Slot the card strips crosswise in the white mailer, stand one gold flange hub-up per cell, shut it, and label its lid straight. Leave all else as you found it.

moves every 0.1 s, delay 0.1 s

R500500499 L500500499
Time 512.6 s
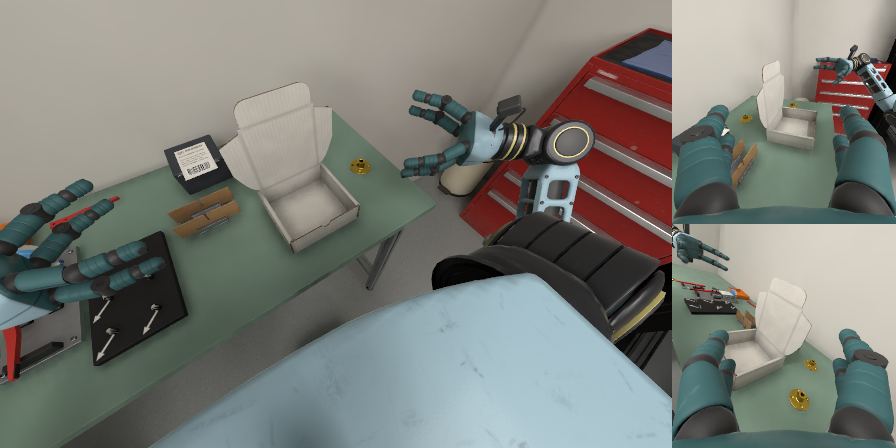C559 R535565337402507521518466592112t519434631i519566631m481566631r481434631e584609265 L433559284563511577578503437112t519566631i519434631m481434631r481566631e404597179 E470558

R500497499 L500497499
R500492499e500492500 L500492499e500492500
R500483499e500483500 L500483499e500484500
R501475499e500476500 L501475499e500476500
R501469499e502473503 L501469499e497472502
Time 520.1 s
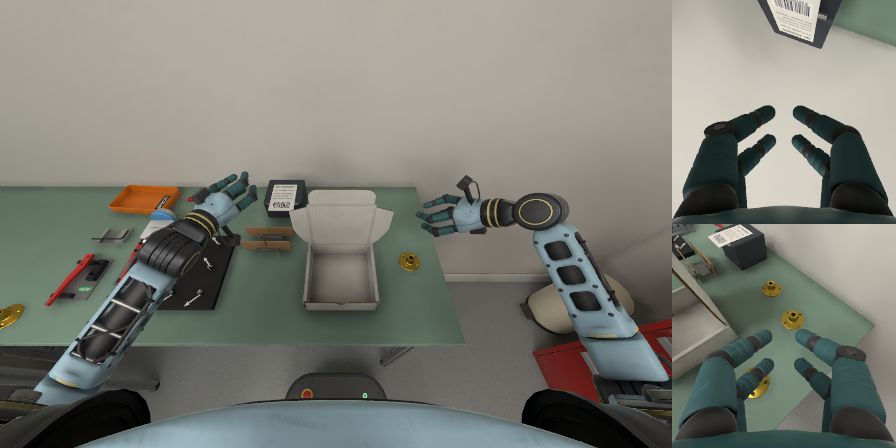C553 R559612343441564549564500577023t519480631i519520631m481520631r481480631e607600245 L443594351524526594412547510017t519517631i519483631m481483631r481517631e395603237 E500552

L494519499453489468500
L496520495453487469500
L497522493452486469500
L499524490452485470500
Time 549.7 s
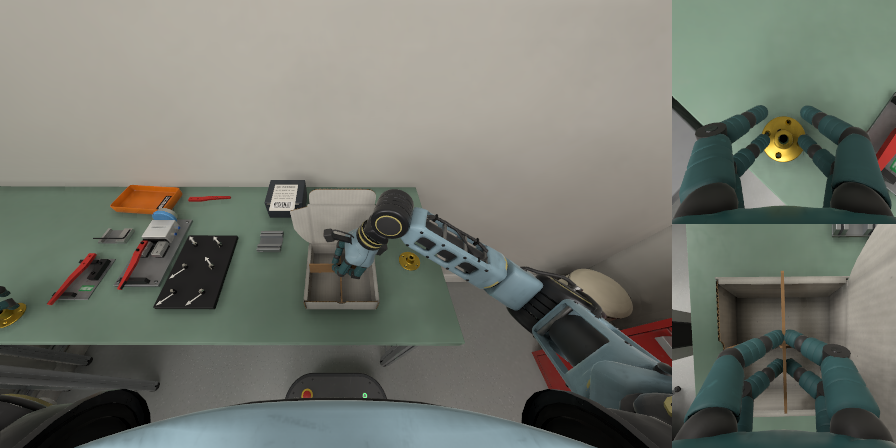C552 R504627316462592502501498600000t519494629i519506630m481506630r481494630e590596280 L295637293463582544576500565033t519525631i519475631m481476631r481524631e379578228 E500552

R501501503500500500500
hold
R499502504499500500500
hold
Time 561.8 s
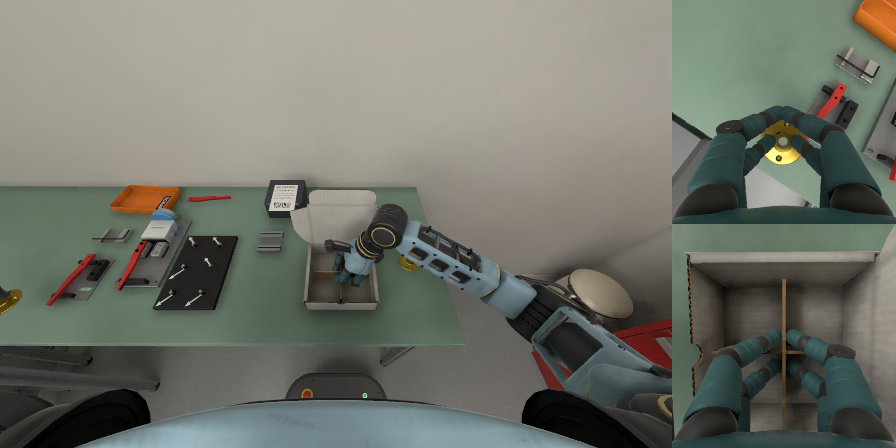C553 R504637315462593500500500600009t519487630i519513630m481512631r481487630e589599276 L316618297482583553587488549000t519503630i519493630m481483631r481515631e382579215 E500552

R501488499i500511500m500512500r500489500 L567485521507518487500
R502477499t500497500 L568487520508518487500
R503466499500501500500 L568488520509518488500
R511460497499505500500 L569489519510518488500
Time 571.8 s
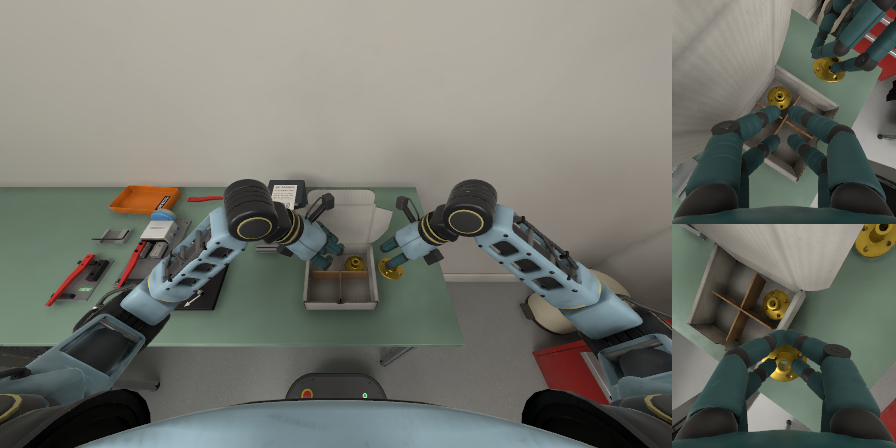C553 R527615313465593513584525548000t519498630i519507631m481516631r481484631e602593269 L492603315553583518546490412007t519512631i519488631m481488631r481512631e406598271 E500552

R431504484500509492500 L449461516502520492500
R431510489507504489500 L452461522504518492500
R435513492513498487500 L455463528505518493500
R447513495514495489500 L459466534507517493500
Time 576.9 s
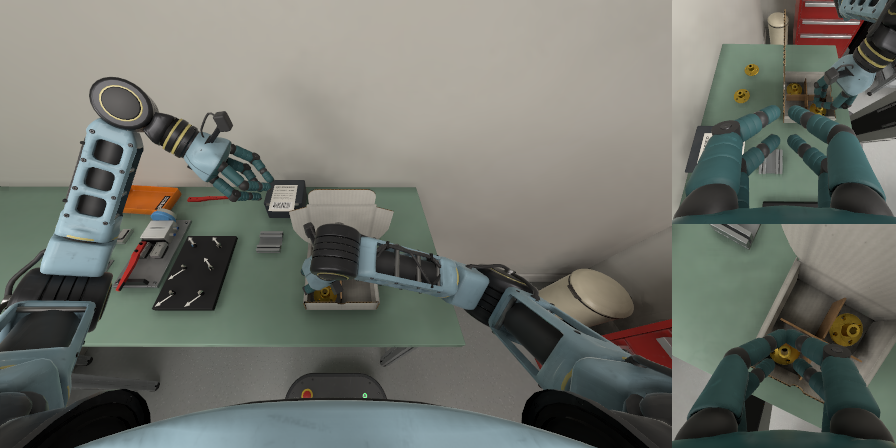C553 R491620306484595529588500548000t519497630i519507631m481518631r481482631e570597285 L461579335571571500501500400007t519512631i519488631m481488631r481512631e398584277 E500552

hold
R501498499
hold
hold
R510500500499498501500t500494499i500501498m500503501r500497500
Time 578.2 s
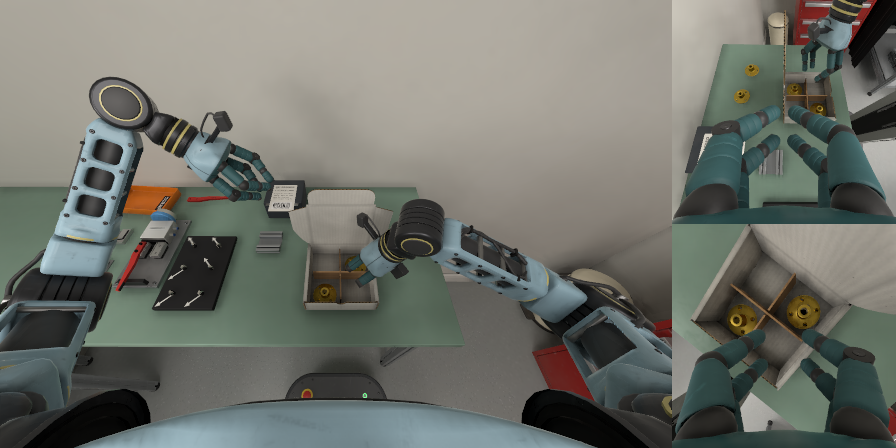C553 R522620312470594516575512566037t519473631i519527631m481527631r481473631e606588269 L461579335571571500501500400007t519512631i519488631m481488631r481512631e398584277 E500552

R556487536501492507500
R550484543502494508500
R541483549504495508500
R527486556506496509500
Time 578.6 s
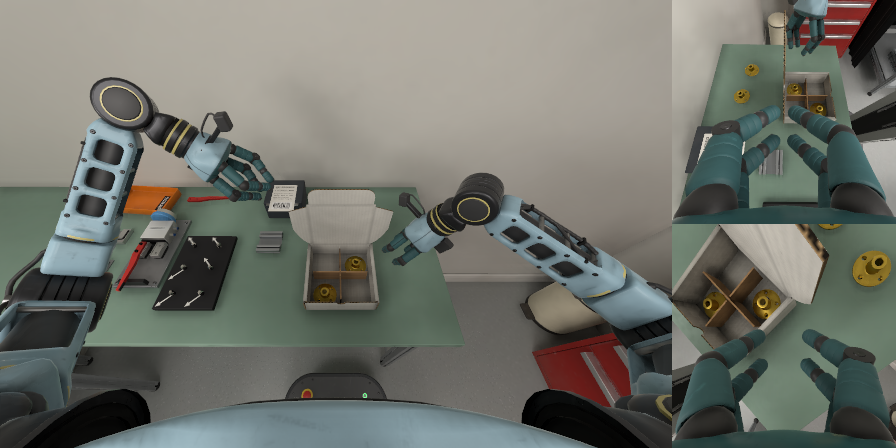C553 R541616326461591513566518573037t519473631i519527631m481527631r481473631e614581264 L461579335570571500501500400007t519512631i519488631m481488631r481512631e398584277 E500552

R512490560507496509500
R492498560508495508500
R476506558509495506500
R462513551509494504500
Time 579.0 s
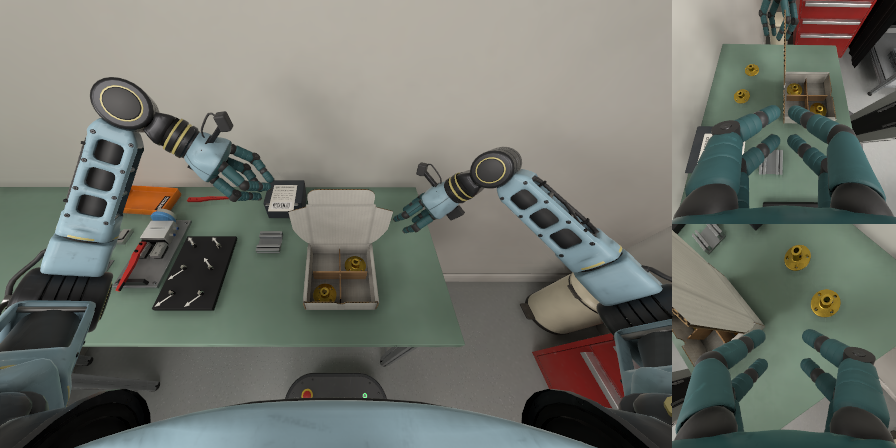C553 R544613347450585517560520578037t519473631i519527631m481527631r481473631e606584273 L461579335570571500501500400007t519512631i519488631m481488631r481512631e398584277 E500552

R453517545509493502500
R447518539510492500500
R443518535510491498500
R442518532510491496500
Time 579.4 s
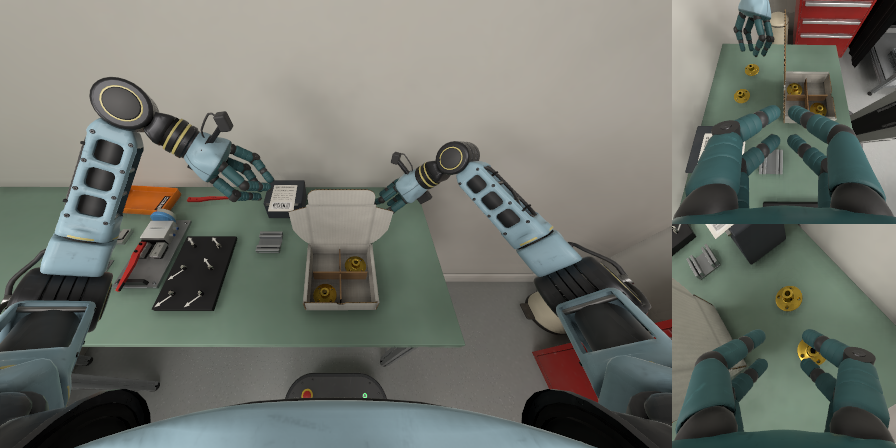C553 R528619363445581520551514585037t519473631i519527631m481527631r481473631e590587285 L461579334570571500501500400007t519512631i519488631m481488631r481512631e398584277 E500552

R443516528510491495500
R452513522509493495500
R464508514507495496500
R479504507
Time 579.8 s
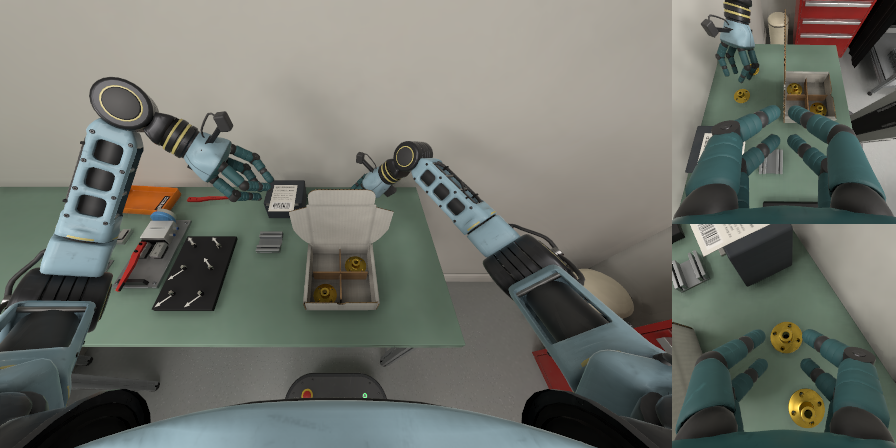C553 R511624373447582522543503590037t519473631i519527631m481527631r481473631e575585293 L461579334570571500501500400007t519512631i519488631m481488631r481512631e398584277 E500552

hold
hold
hold
hold
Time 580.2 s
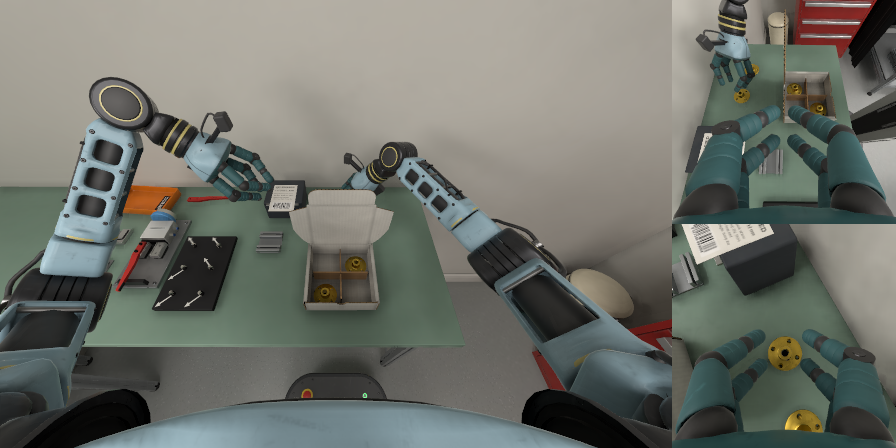C553 R507625374448582523541500591037t519473631i519527631m481527631r481473631e572585294 L461579334570571500501500400007t519512631i519488631m481488631r481512631e398584277 E500552

hold
hold
R499503499t500502499i500496499m500496499r500504499
R498507500t500509498i500487497m500487497r500514497
R496514501t500503499i500495499m500495499r500506499
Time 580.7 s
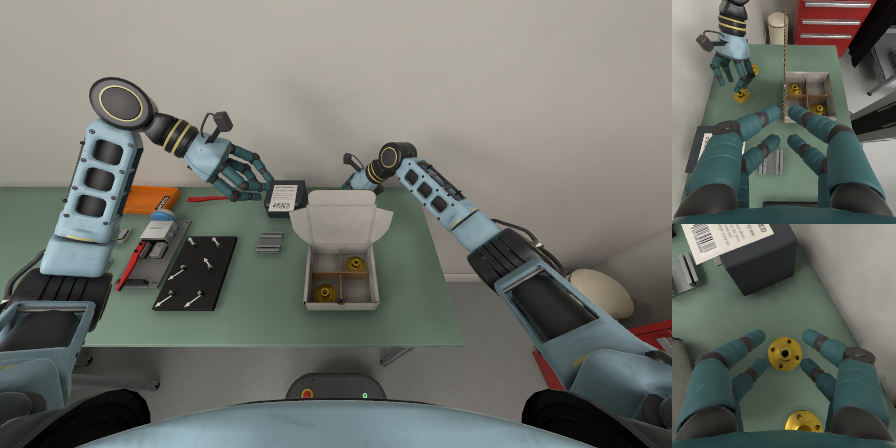C553 R507626374448582524541500591035t519474631i519525631m481526631r481475631e572585294 L461579334570571500501500400007t519512631i519488631m481488631r481512631e398584277 E500552

R495520502t500510498i500486496m500486496r500514496
R494523502t500497502i500505502m500505502r500494502
R495522502r500493502
R496517501t500494502
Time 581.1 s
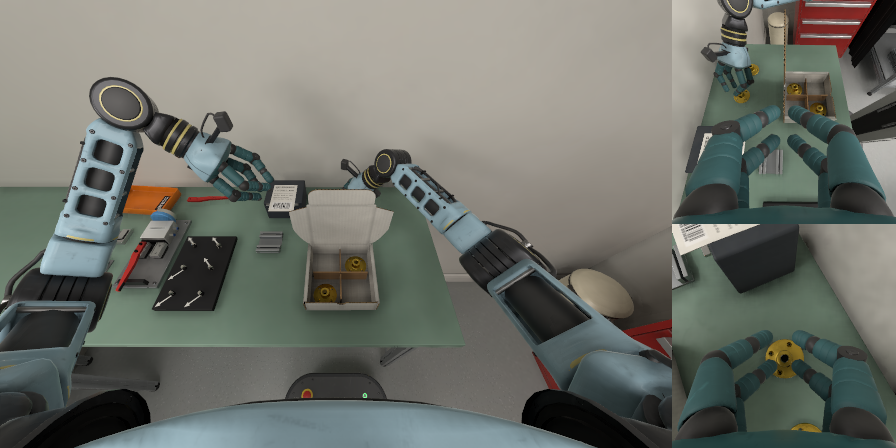C553 R505633376448582523541500591022t519480630i519518629m481518629r481482629e567586294 L461579334570571500501500400007t519512631i519488631m481488631r481512631e398584277 E500552

R498512500
R499506499
hold
hold
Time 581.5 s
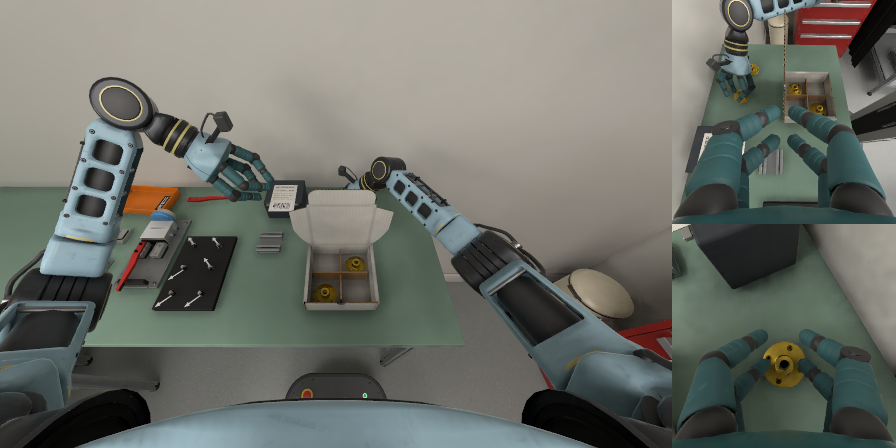C553 R504637376448582524541500591032t519476631i519524631m481524631r481476631e566587294 L461579334570571500501500400007t519512631i519488631m481488631r481512631e398584277 E500552

hold
Rt500506500i500495500m500495500r500505500
hold
Rt500506500i500495500m500495500r500505500
Rt500506500i500495500m500495500r500505500
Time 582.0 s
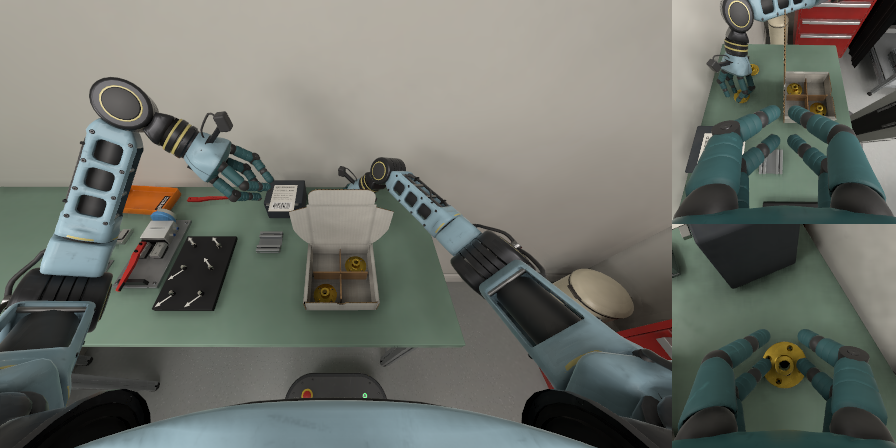C553 R504637376448582524541500591023t519481631i519520631m481520631r481479631e566587294 L461579334570571500501500400007t519512631i519488631m481488631r481512631e398584277 E500552

Rt500506500i500495500m500495500r500505500
Rt500506500i500495500m500494500r500505500
Rt500506500i500495500m500500499r500501500
Rt500506500i500495500
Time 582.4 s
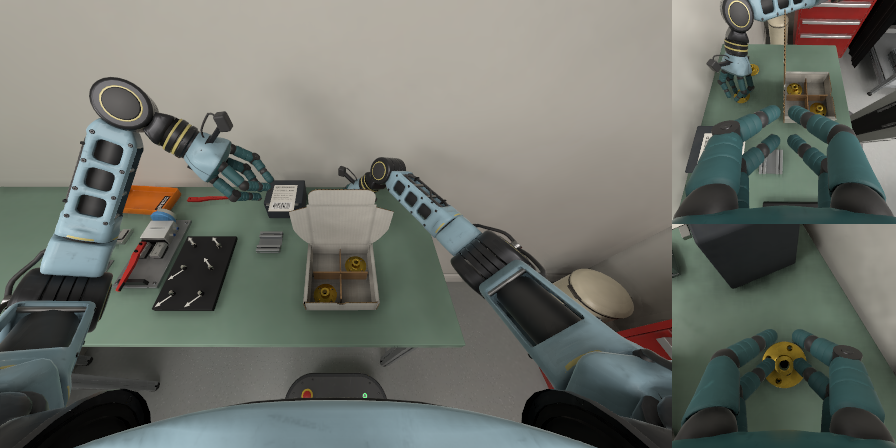C553 R504637376448582524542500591011t519487632i519515631m481518632r481482632e566587294 L461579334570571500501500400007t519512631i519488631m481488631r481512631e398584277 E500552

Rt500506500i500495500m500500499r500500499
Rt500506500i500495500
Ri500495500
Ri500495500
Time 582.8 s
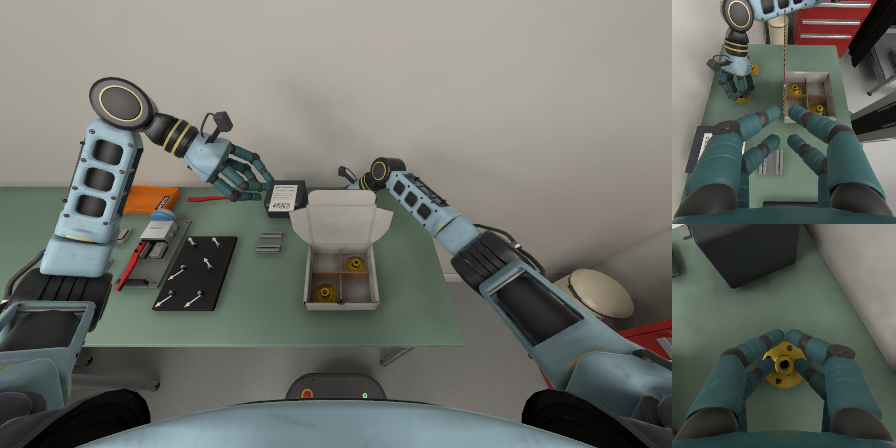C553 R504637376448582524541500591000t519494632i519510631m481519631r481482631e566587294 L461579334570571500501500400007t519512631i519488631m481488631r481512631e398584277 E500552

Rt500504498i500496498m500496499r500504499
Rt500511494i500485492m500484494r500516494
Rt500519488i500473483m500472486r500528486
Rt500523484i500466475m500464479r500536479
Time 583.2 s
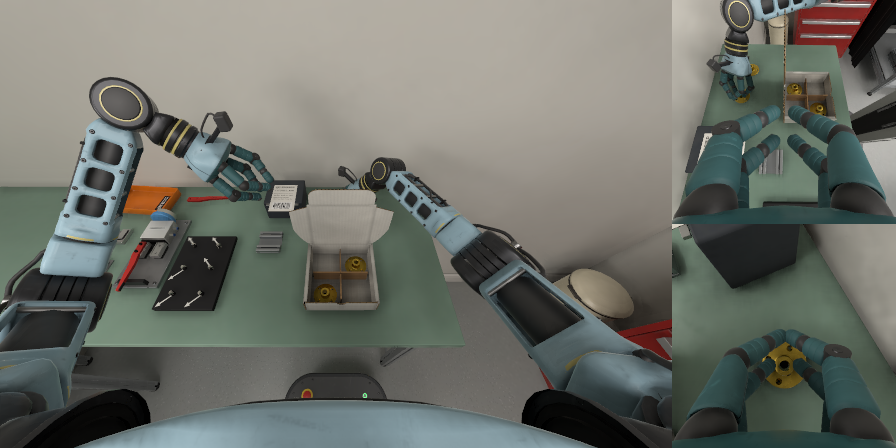C553 R504637376448582524541500591000t519497630i519507631m481517631r481484630e566587294 L461579334570571500501500400007t519512631i519488631m481488631r481512631e398584277 E500552

R501495498
R501489498
R503476498e509492503
R504465497
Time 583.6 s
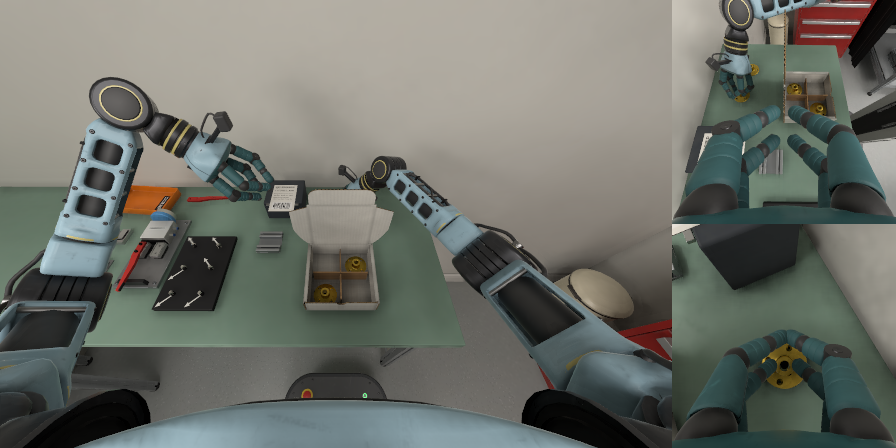C553 R504634376448582524542500591000t519498630i519507631m481516630r481485630e567586294 L461579334570571500501500400007t519512631i519488631m481488631r481512631e398584277 E500552

R505465497
R504472497
R503483497500500500500
hold
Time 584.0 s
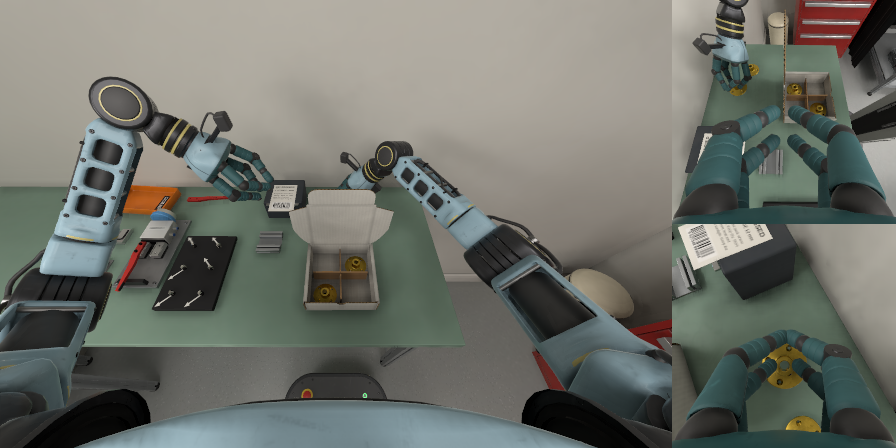C553 R505624375448582524542500591000t519498630i519507631m481516630r481485630e571583295 L461579334570571500501500400007t519512631i519488631m481488631r481512631e398584277 E500552

hold
hold
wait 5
R508496494500500499500
R517494488499499498500
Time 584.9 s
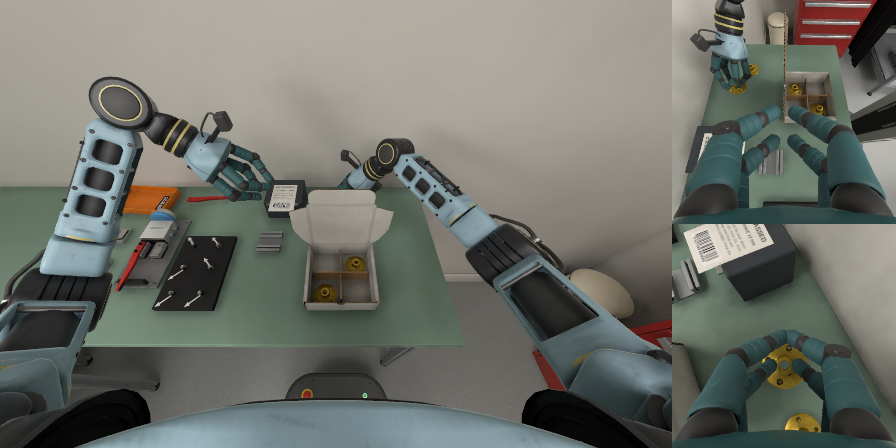C553 R505623375448582524542500591000t519498630i519507631m481516630r481485630e572583294 L461579334570571500501500400007t519512631i519488631m481488631r481512631e398584277 E500552

R533490479498498496500
R545488471497497495500
R553486466496499494500
R556486463494501494500
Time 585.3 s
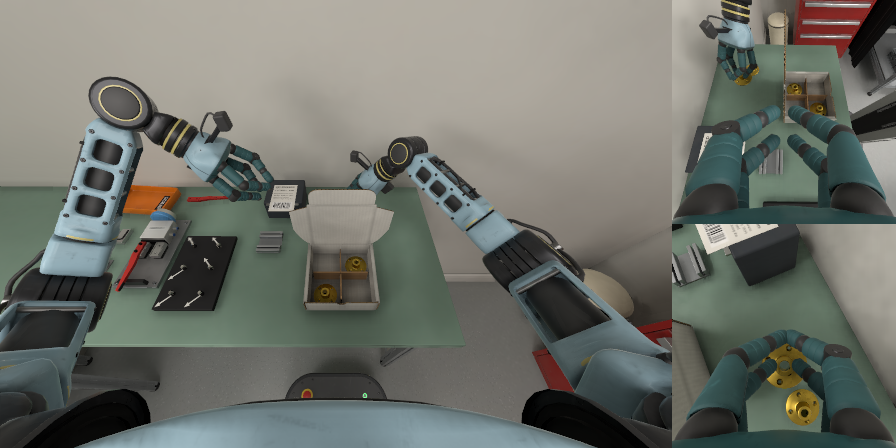C553 R517620368452585522540500592000t519498630i519507631m481516630r481485630e585584290 L461579334571571500500500400007t519512631i519488631m481488631r481512631e398584277 E500552

R557486462493506494500e546493476
R557488460491509495500e546491473
R554490456490513495500
R547491451490515496500
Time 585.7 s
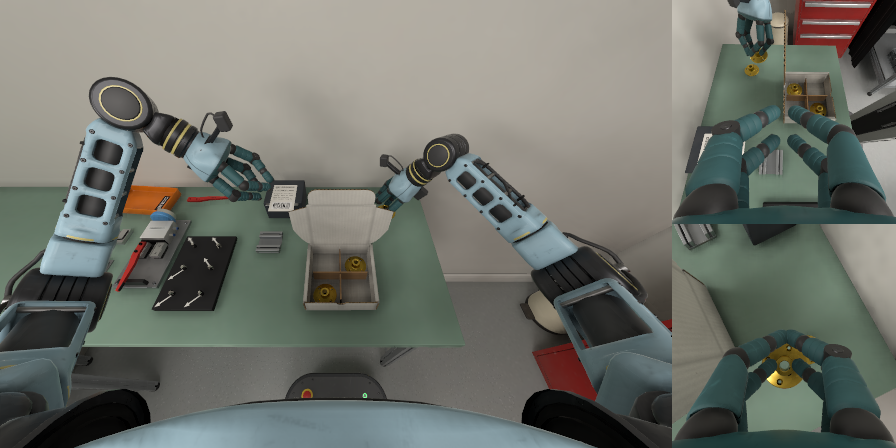C553 R536616355459589519547503588000t519498630i519507631m481516630r481485630e601582280 L461579334571571500500500400007t519512631i519488631m481488631r481512631e398584277 E500552

R532491444491513496500
R515491438492509495500
R493492437495504495500
R474494441498500495500
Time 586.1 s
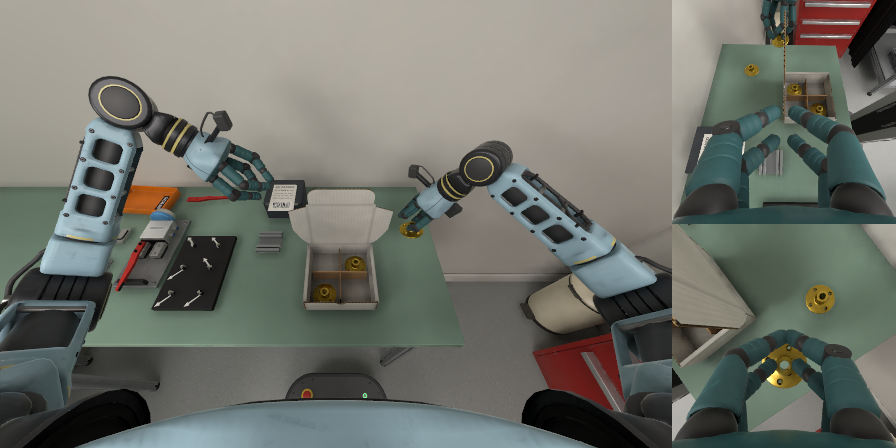C553 R546612336466593516560508580000t519498630i519507631m481516630r481485630e613579268 L461578335570571500500500400007t519512631i519488631m481488631r481512631e398584277 E500552

R457497450501499497500
R446499460504500499500
R438503473506504501500
R434506484509508503500
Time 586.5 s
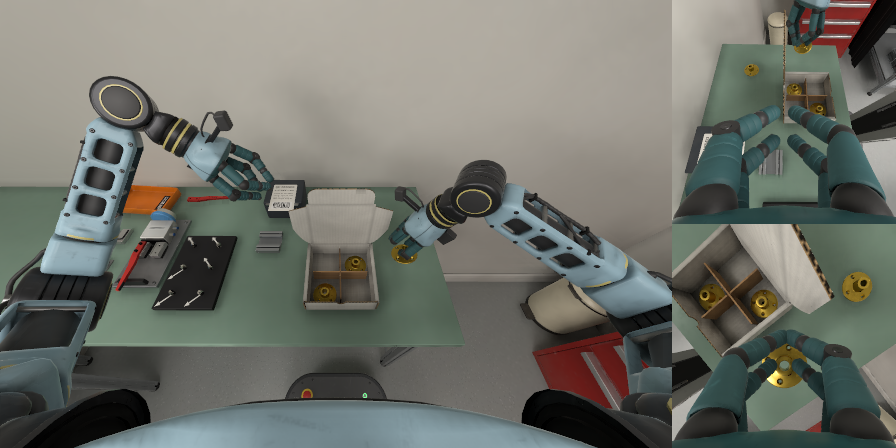C553 R532612320470593519561504579000t519498630i519507631m481516630r481485630e609583271 L461579335570571500500500400007t519512631i519488631m481488631r481512631e398584278 E500552

R433509495510513505500
R433511503511517507500
R435512510510520508500e447526520
R438512513510520509500e447522516
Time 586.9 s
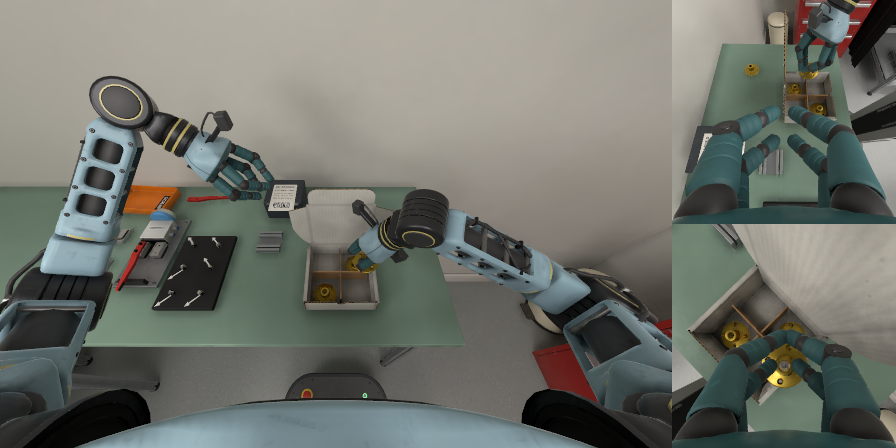C553 R509615319469589534573499569000t519498630i519507631m481516630r481485630e592593279 L461579335570571500501500400007t519512631i519488631m481488631r481512631e398584277 E500552

R450510513508517508500
R464508509506512506500
R481504505504507503500
hold
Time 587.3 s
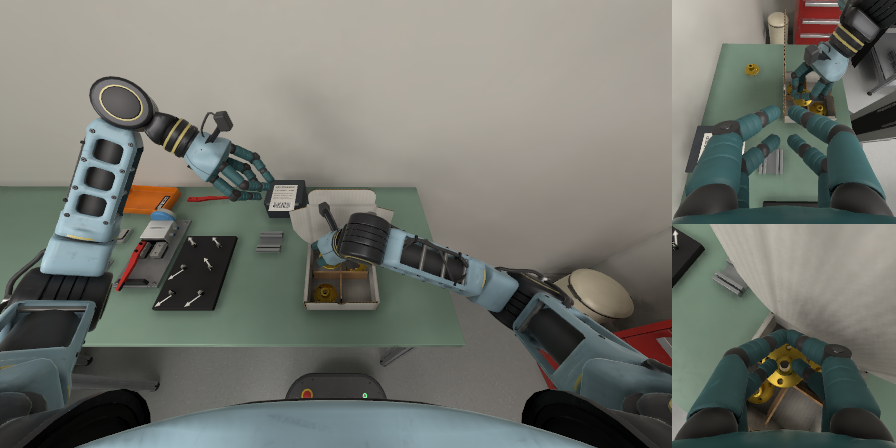C553 R492619324470583547585500553000t519498630i519507631m481516630r481485630e579598282 L462579335570571500501500400007t519512631i519488631m481488631r481512631e399584277 E500552

R499500500
hold
hold
hold
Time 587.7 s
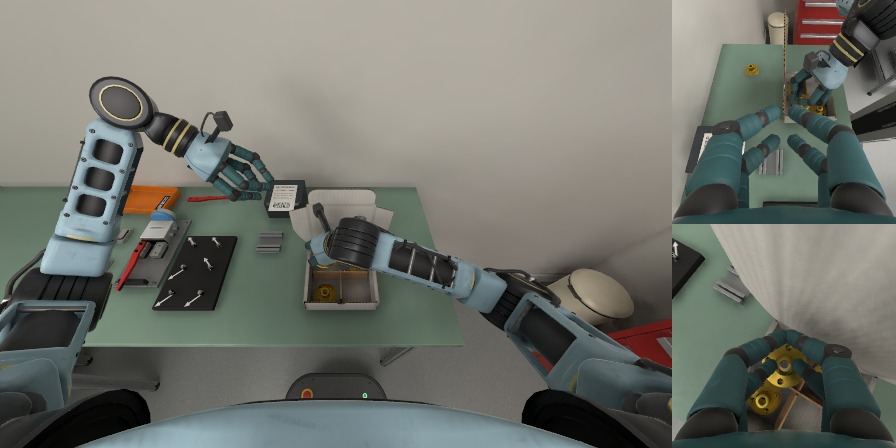C553 R491619324470582549585500552000t519498630i519507631m481516630r481485630e578598282 L461579335570571500501500400007t519512631i519488631m481488631r481512631e398584277 E500552

hold
hold
R502500500
hold
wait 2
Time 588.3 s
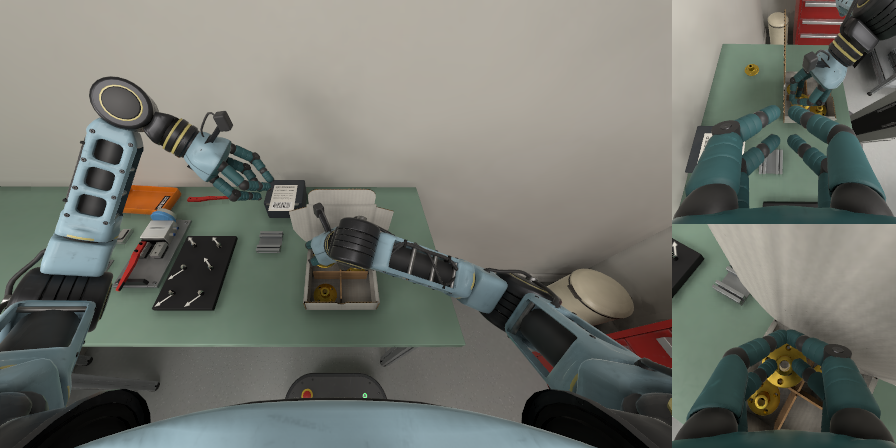C553 R491620324470582549585500552000t519498630i519507631m481516630r481485630e578598282 L461579335570571500501500400007t519512631i519488631m481488631r481512631e398584277 E500552

R500501502
R500505505500500501500
R501512507
R501519507
R501524505
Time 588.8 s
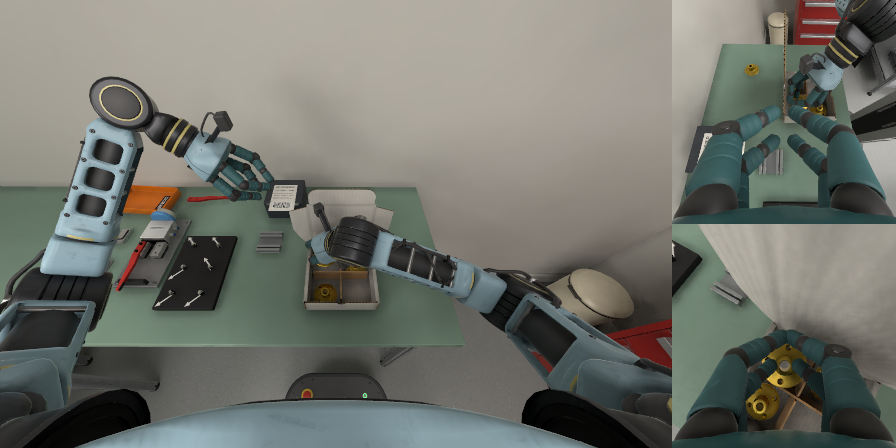C553 R491623327470582549585500552000t519498630i519507631m481516630r481485630e579599281 L461579335570571500501500400007t519512631i519488631m481488631r481512631e398584277 E500552

R500525501
R499523499
R499520498e501503496
R499515498
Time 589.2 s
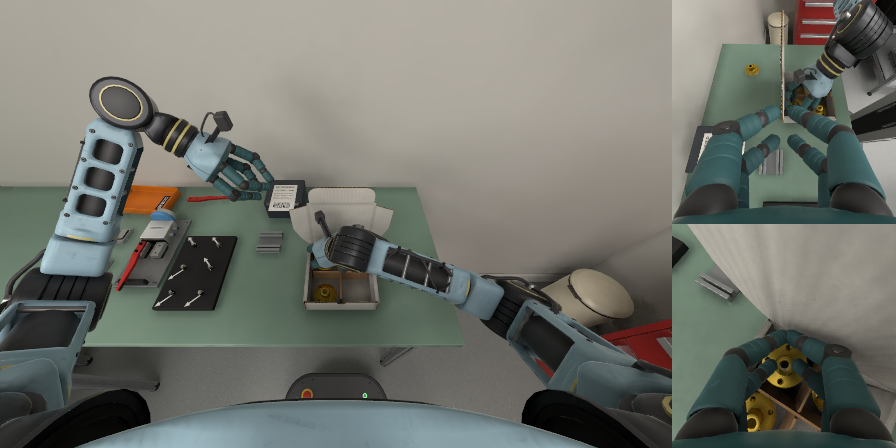C553 R490631327470582549585500552000t519498630i519507631m481516630r481485630e579601278 L461579335570571500501500400007t519512631i519488631m481488631r481512631e398584277 E500552

R500510498
R500505498
hold
hold
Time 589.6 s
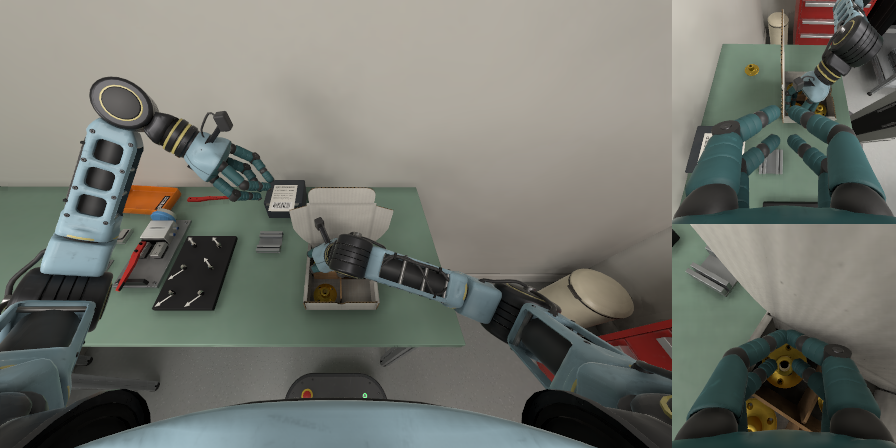C553 R490635327470582549585500552000t519498630i519507631m481516630r481485630e579602278 L461579335570571500501500400007t519512631i519488631m481488631r481512631e398584277 E500552

hold
Rt500520488m500484494r500516493
Rm500503500r500494500
Rm500504500r500492500
Rm500504499r500493499
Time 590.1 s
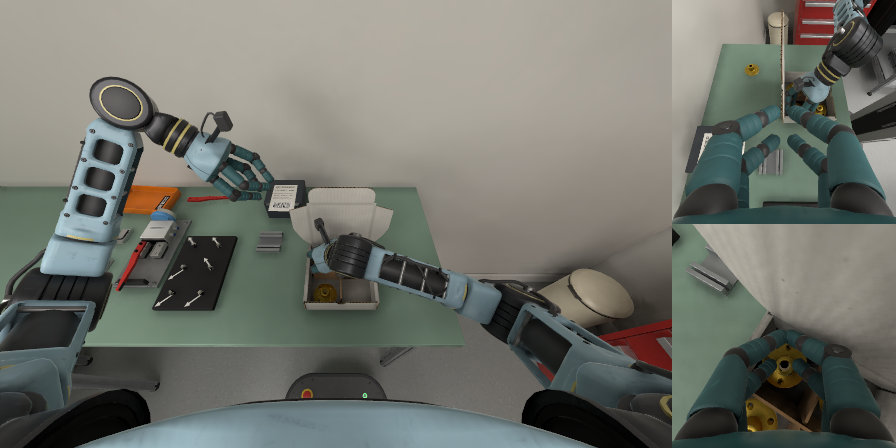C553 R490635327470582549585500552000t519498630i519507631m481518631r481482630e579602278 L461579335570571500501500400007t519512631i519488631m481488631r481512631e398584277 E500552

hold
Rm500499500r500502500
Rm500498501r500504501
hold
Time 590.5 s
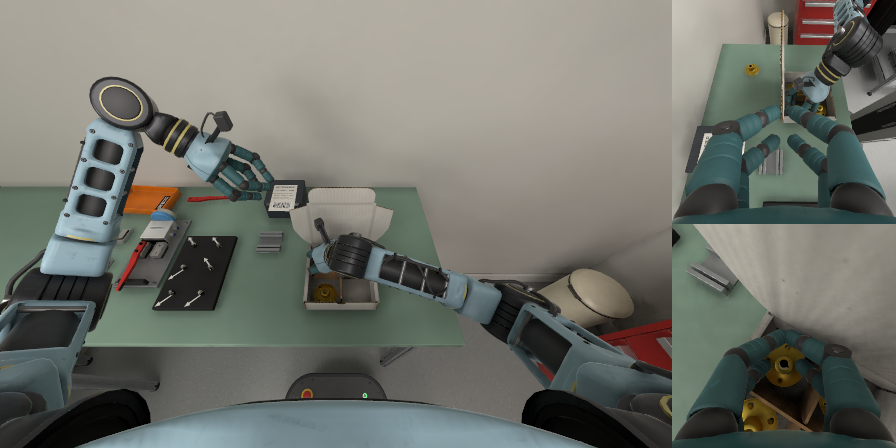C553 R490635327470582549585500552000t519497630i519507631m481520630r481478630e579602278 L461579335570571500501500400007t519512631i519488631m481488631r481512631e398584277 E500552

Rr500503501
hold
hold
R501496499
R501491499
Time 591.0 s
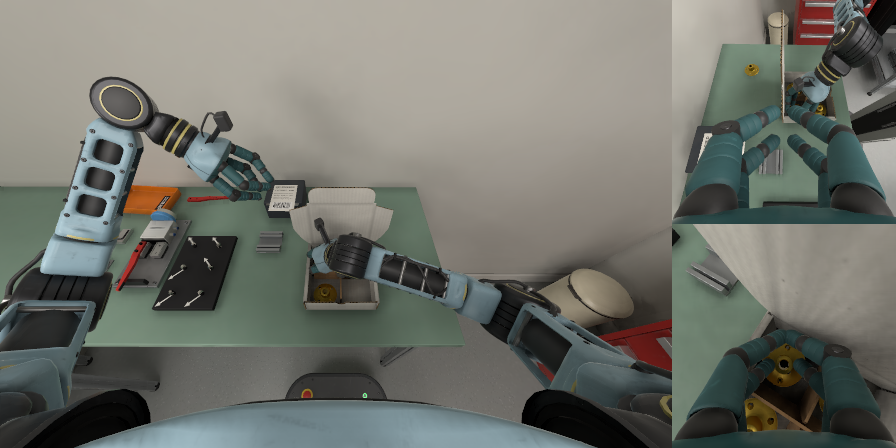C553 R490634327470582549585500552000t519497630i519507631m481519631r481482631e579602278 L461579335570571500501500400007t519512631i519488631m481488631r481512631e398584277 E500552

R501482498
R501474497
R501468494
R501465490e498492510
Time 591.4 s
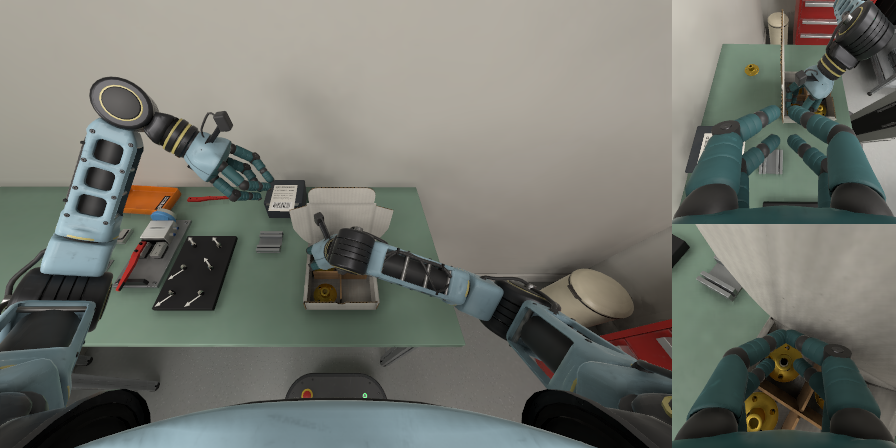C553 R490627326470582549585500552000t519497630i519507631m481519631r481482631e578600280 L461579335570571500501500400007t519512631i519488631m481488631r481512631e398584277 E500552

R501470490
R501478492
R501488495
hold
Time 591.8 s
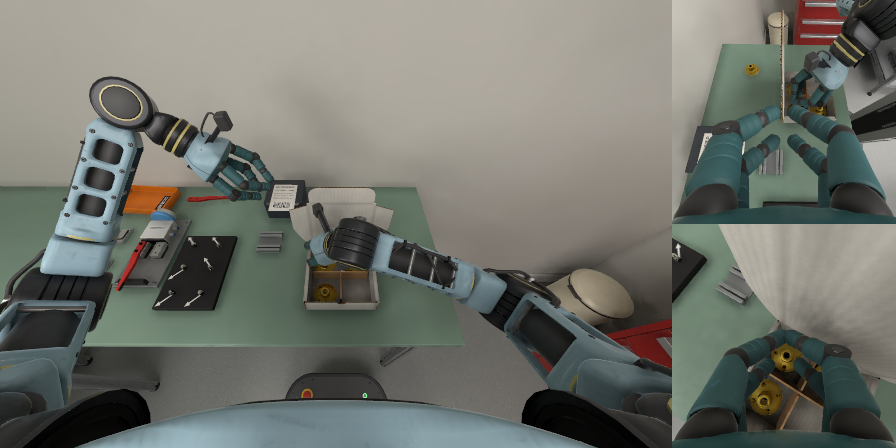C553 R490618324470582549585500552000t519497630i519507631m481519631r481482631e578598282 L461579335570571500501500400007t519512631i519488631m481488631r481512631e398584277 E500552

hold
hold
R510501495496498499500t499507495i500484490m500497500r500502500
R520503490492495498500t499478501i500520500m500509500r500491500
R537506484485491496500i500520501m500509500
